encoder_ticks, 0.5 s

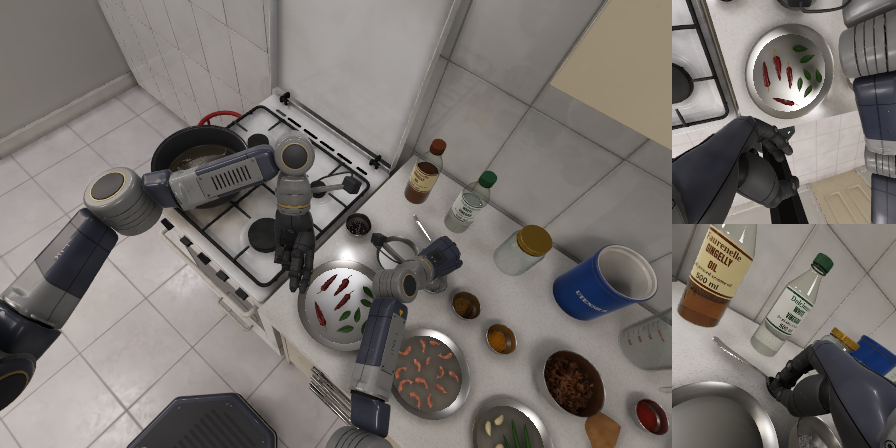R joints 10 67 -55 42 1 -45 59, 811 -164 18, 45 -5 -89, 86 -25 45, 0, tips 16 44 123, 24 50 125, 8 49 125, -10 43 56, -22 42 51. L joints 12 94 -75 44 121 -110 74, 484 -3 174, -80 -54 -26, -28 -4 96, 27, tips 15 -25 124, 24 -68 125, 6 -67 125, -10 -40 66, -21 -39 59. Torso joints 541. Camera 322 -173 815, 42 27 -87, 65 -76 8
2157,2806,1427,2522,2056,1536,2724,0,16,44,123,24,50,125,8,49,125,-10,43,56,-22,42,51,2181,3115,1196,2553,3427,792,2887,27,15,-25,124,24,-68,125,6,-67,125,-10,-40,66,-21,-39,59,541

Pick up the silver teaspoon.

2155,2858,1466,2505,2174,1486,2609,0,15,38,123,24,57,125,7,57,125,-10,40,63,-22,40,56,2181,3115,1196,2554,3427,792,2888,27,15,-25,124,24,-68,125,6,-68,125,-10,-40,66,-21,-39,59,541
